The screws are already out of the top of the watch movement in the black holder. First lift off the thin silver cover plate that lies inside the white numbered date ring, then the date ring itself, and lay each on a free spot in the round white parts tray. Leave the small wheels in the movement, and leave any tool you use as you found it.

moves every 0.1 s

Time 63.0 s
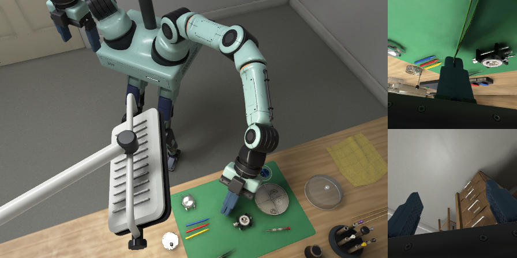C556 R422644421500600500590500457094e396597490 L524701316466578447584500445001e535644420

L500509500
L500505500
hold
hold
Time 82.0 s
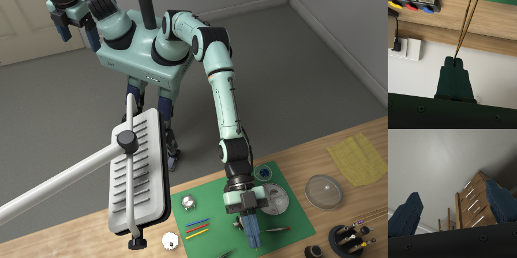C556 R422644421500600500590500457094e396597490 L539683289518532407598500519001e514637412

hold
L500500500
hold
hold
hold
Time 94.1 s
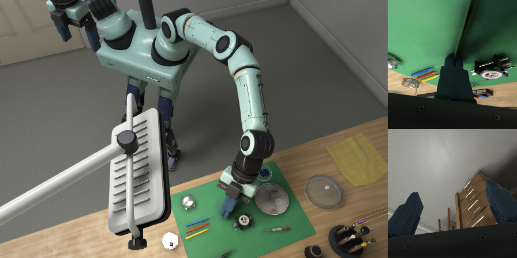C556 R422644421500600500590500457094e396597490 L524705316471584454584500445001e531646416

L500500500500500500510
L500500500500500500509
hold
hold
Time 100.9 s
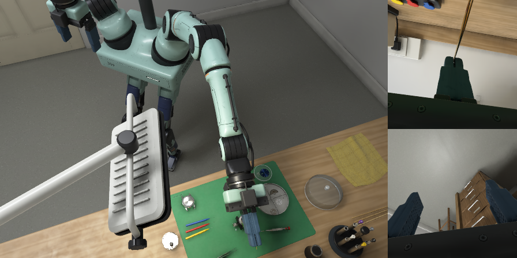C556 R422644421500600500590500457094e396597490 L538681289519533408598500520001e512635412

hold
L500500500
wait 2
L500501501
hold
L501502502
hold
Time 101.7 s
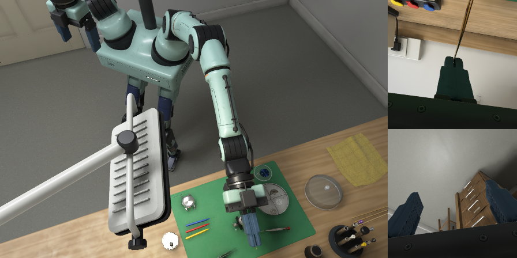C556 R422644421500600500590500457094e396597490 L538682290519533408598500520001e512635412

hold
hold
L500500500500500500509
hold
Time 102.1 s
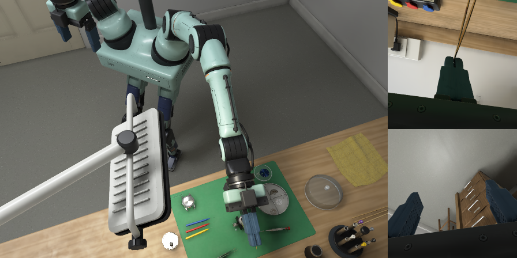C556 R422644421500600500590500457094e396597490 L539682290519533408598500520001e512635412

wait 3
L499500500
L498501500
hold
hold
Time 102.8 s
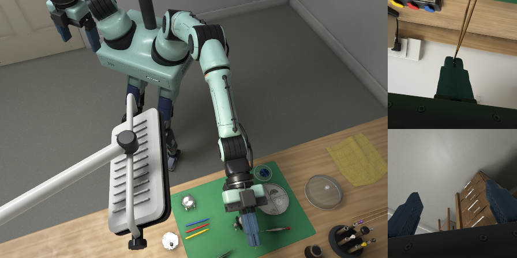C556 R422644421500600500590500457094e396597490 L538682290519533408598500520001e512635412

L500500500
hold
hold
hold
L501500500
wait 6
L500501500
hold
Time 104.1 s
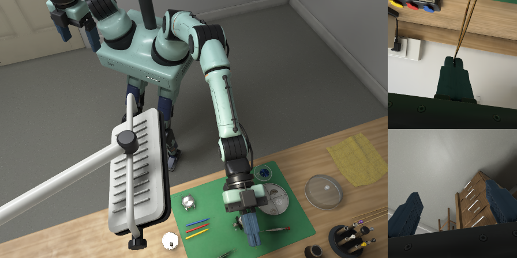C556 R422644421500600500590500457094e396597490 L538682290519533408598500520001e512635412

hold
hold
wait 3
L500500500500500500506
hold
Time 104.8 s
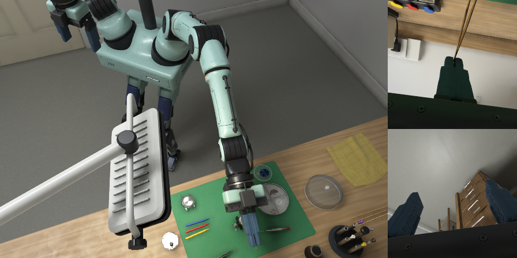C556 R422644421500600500590500457094e396597490 L538682290519533408598500520001e512635412

hold
hold
hold
L500501500500500500504
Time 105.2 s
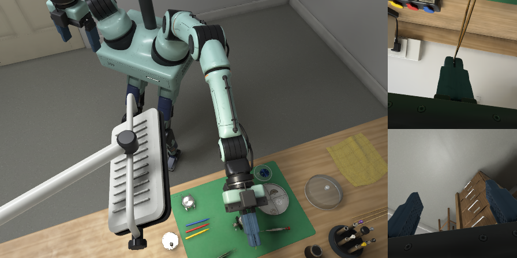C556 R422644421500600500590500457094e396597490 L538682290519533408598500520001e512635412

hold
hold
hold
L500501500500500500490
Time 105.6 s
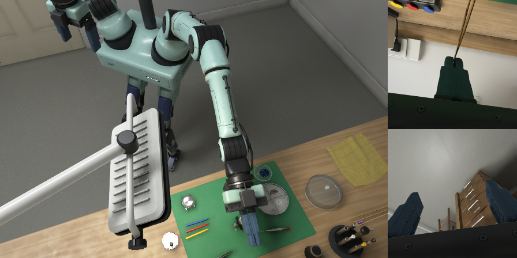C556 R422644421500600500590500457094e396597490 L538682290519533408598500520001e512635412

hold
hold
hold
L500500500
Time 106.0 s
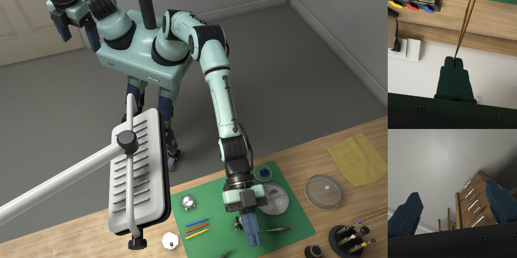C556 R422644421500600500590500457094e396597490 L538682290519533408598500520001e512636412

hold
L500499500
hold
L500498500
hold
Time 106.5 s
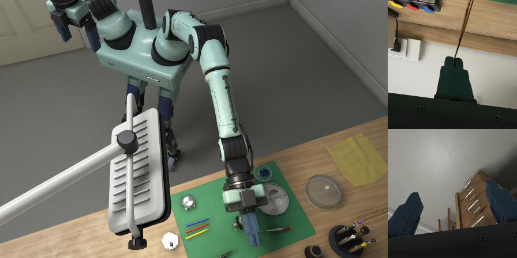C556 R422644421500600500590500457094e396597490 L538682290519533408598500520001e512635412

L500497500
hold
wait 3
L501500500
L502500501
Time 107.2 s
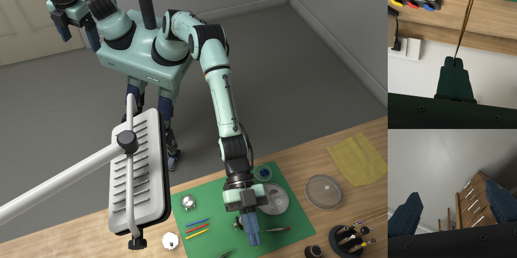C556 R422644421500600500590500457094e396597490 L538682290519533408598500520001e512635412

L504500502
L505500503
L506500503
L507500504
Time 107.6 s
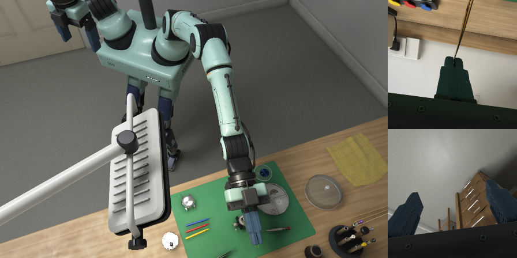C556 R422644421500600500590500457094e396597490 L540682291519533408598500520001e513635413

L507501503
L505501503
L503502501
hold
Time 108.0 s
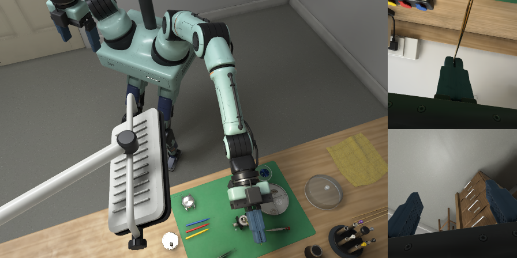C556 R422644421500600500590500457094e396597490 L542682292519533408598500520001e515635413

L501501500
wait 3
L500501500
L500501501
hold
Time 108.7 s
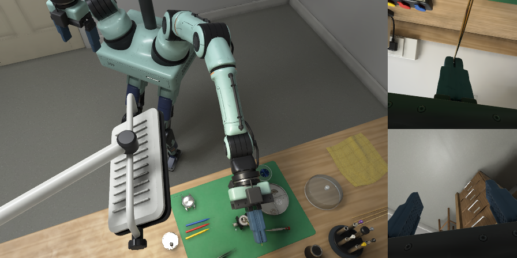C556 R422644421500600500590500457094e396597490 L542682292519533408598500520001e515635413

hold
hold
hold
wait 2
L501500500
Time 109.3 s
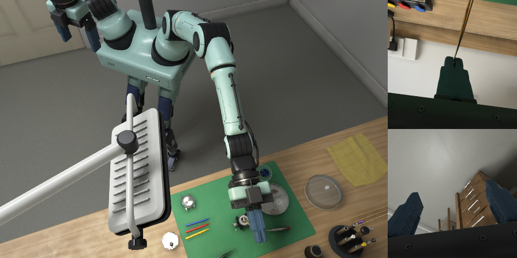C556 R422644421500600500590500457094e396597490 L542682292519533408598500520001e515635414

hold
hold
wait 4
L501500500
hold
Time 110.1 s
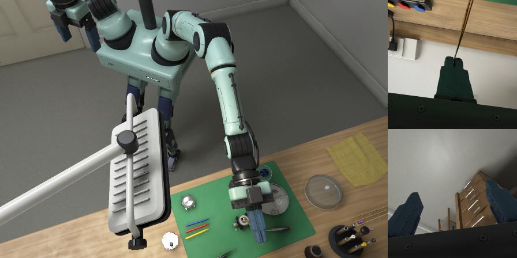C556 R422644421500600500590500457094e396597490 L542682292519533408598500520001e515635414

hold
hold
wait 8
L500499500
L499498500
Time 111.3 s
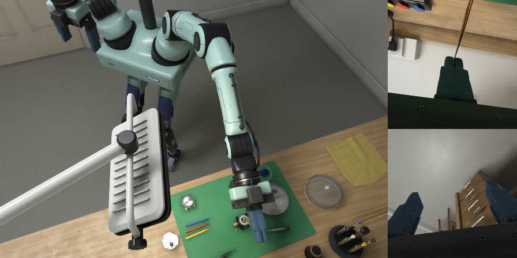C556 R422644421500600500590500457094e396597490 L543682292519533408598500520001e515635414

L497497499
L495497498
L493498497
L492499496
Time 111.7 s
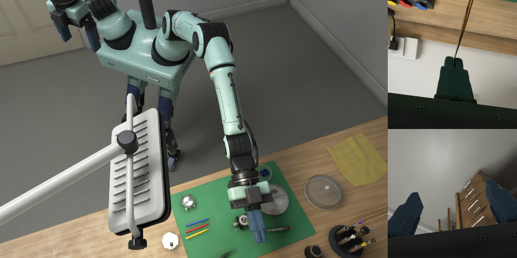C556 R422644421500600500590500457094e396597490 L541681291519533408598500520001e514634413

L492500496
L493501496
L494502497
L497502498
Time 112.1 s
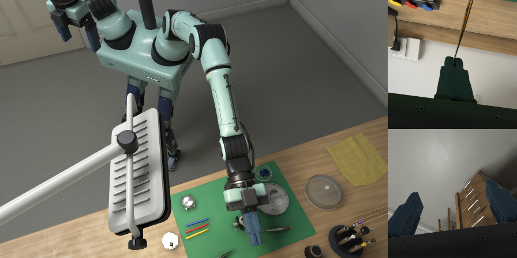C556 R422644421500600500590500457094e396597490 L539682290519533408598500520001e512635412

hold
hold
hold
L500500500500500500508
hold
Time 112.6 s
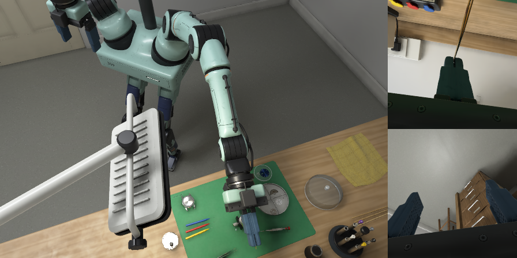C556 R422644421500600500590500457094e396597490 L538682290519533408598500520001e512635412

hold
hold
hold
L500501500
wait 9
L500501500
hold
hold
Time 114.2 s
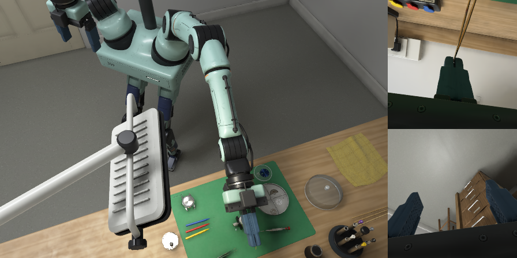C556 R422644421500600500590500457094e396597490 L538682290519533408598500520001e512635412

hold
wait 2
L500502501
hold
hold
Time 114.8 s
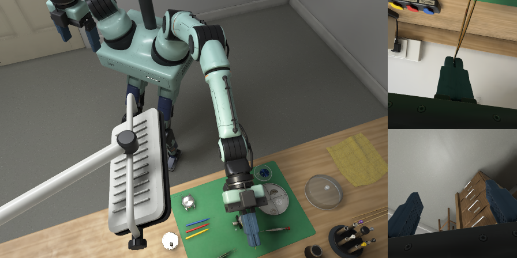C556 R422644421500600500590500457094e396597490 L538683290519533408598500520001e512636412

hold
L501498499
hold
L502498499501499500500
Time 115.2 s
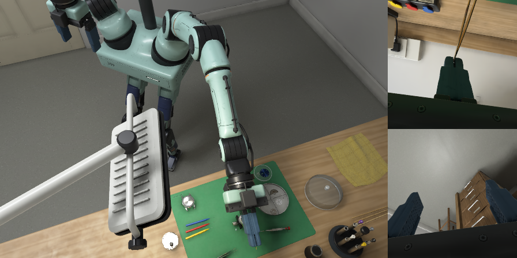C556 R422644421500600500590500457094e396597490 L539683290519533408598500520001e512636412

L502500499502498501500
L504502498504496501500
L505504497505495501500
L505504497505495501490
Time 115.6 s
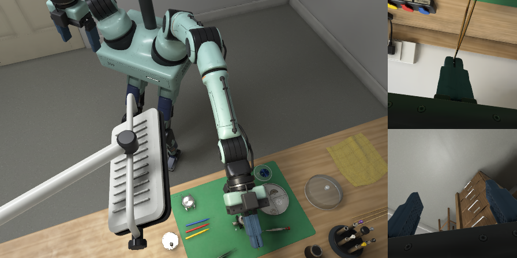C556 R422643421500600500590500457094e396597490 L540683289522538410597500524001e510637411

L503504497504496501508
L502503498
L501503500501498500500
L500502500
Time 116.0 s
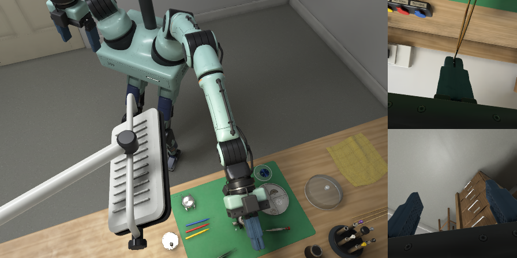C556 R422644421500600500590500457094e396597490 L541685289525540412596500527001e507638409

hold
hold
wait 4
L501499500
hold
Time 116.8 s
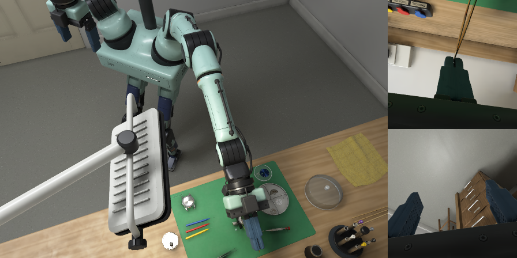C556 R422644421500600500590500457094e396597490 L541685288525540412596500528001e506638409

hold
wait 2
L499499501
hold
hold
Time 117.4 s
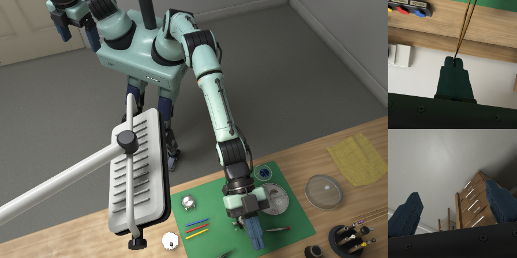C556 R422644421500600500590500457094e396597490 L541684289525540412596500528001e506638409

hold
hold
L500501500
hold
L500501500
hold
hold
L500501500
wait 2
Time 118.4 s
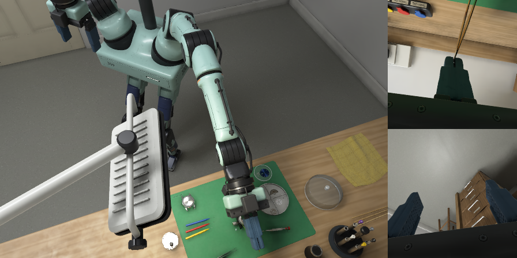C556 R422644421500600500590500457094e396597490 L541685289525540412596500528001e506638409

hold
hold
hold
hold
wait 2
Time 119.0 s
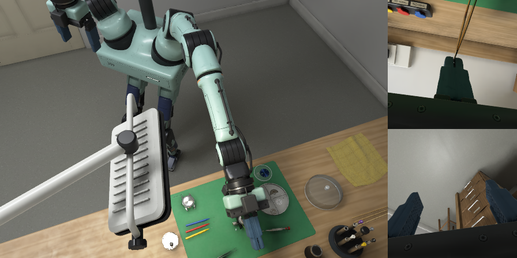C556 R422644421500600500590500457094e396597490 L541685289525540412596500528001e506638409

hold
hold
hold
L500500500500500500507
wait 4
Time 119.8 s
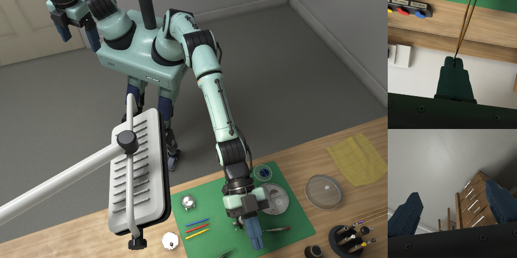C556 R422644421500600500590500457094e396597490 L541685289525540412596500528001e506638409

hold
hold
L500501500500500500506
hold
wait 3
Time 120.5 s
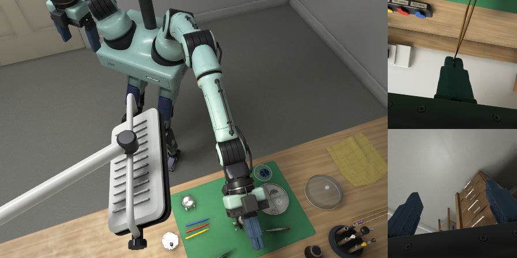C556 R422644421500600500590500457094e396597490 L541685289525540412596500528001e506638409

L500501500500500500505
hold
hold
L500500500
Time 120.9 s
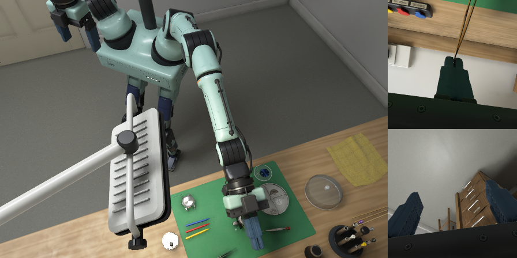C556 R422644421500600500590500457094e396597490 L541685289525540412596500528001e506638409

hold
hold
hold
L500500500500500500490
